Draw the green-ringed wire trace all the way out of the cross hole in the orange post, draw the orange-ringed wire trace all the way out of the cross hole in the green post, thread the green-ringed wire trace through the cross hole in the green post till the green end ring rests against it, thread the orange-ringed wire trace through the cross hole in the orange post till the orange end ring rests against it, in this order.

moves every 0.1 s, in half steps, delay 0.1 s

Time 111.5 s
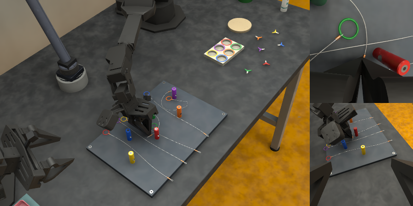C547 R439661361565557550558506419066 L479708405531592475568461438000

hold
hold
hold
hold
hold
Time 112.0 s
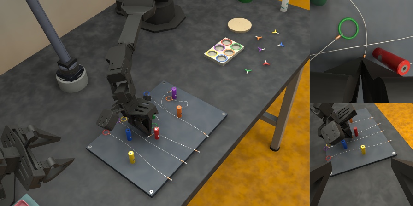C547 R439661361565557550558506419066 L479708405531592475568461438000

hold
hold
hold
hold
hold
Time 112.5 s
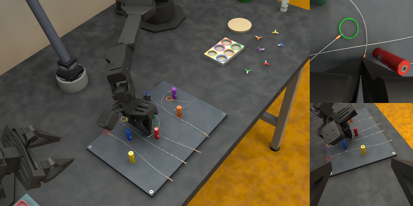C547 R439661361565557550558506419066 L479708405531592475568461438000

hold
hold
hold
hold
hold
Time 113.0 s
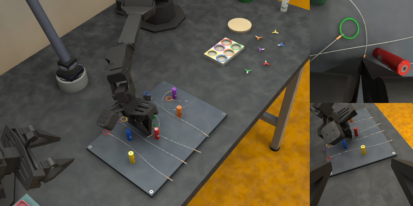C547 R439661361565557550558506419066 L479708405531592475568461438000

hold
hold
hold
hold
hold
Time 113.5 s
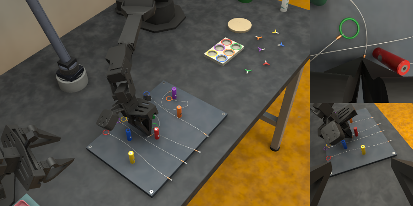C547 R439661361565557550558506419066 L479708405531592475568461438000

hold
hold
hold
hold
hold
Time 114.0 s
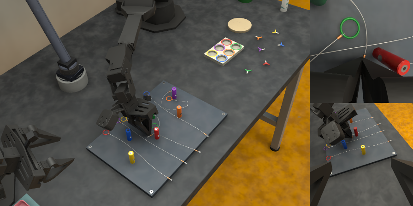C547 R439661361565557550558506419066 L479708405531592475568461438000

hold
hold
hold
hold
hold
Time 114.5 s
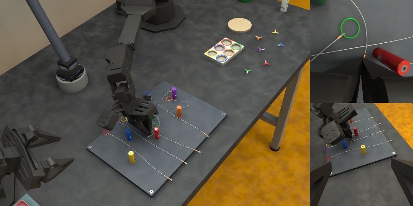C547 R439661361565557550558506419066 L479708405531592475568461438000

hold
hold
hold
hold
L501462494495500502510
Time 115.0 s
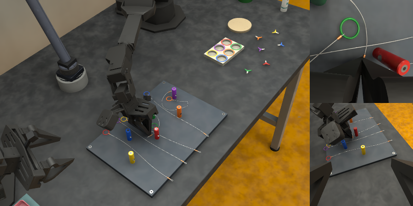C547 R439661361565557550558506419066 L479708405531592475568461438000

L498432492489500503513
L499416493490494506500
L502408497488486509507
L507406499488476514500
L514416503487466518500
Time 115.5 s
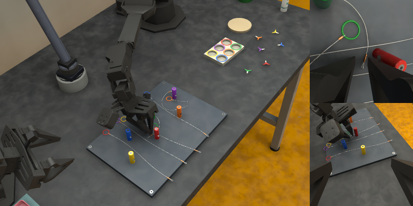C547 R439661361565557550558506419066 L478706406530593477570462439014

L521428507488460521500
L524440511490458522500
L522444510490456522500
L521450512492456523500
L518452508491458525500
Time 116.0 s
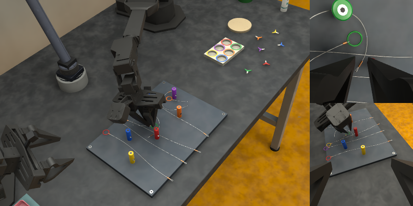C547 R439661361565557550558506419066 L481702410524596483587471460014

L519450506490458526500
L520448505489458528500
L520448505487458527500
L519450504487458527500
L517452503485460526500
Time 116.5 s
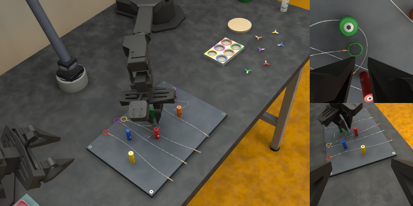C547 R439661361565557550558506419066 L484703413512599488598486487014

L512452500485468522500
L510452499485476514500
L506452497486486508500
L503452495488492505500
hold
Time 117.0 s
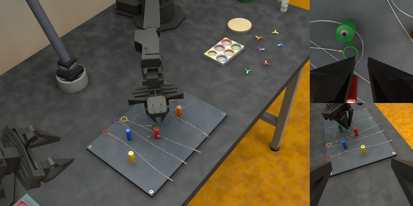C547 R439661361565557550558506419066 L486703414503599486600498508014

hold
L504456493490502501497
L505460496493508501495
L505470498493512501500
L507478499495512502500
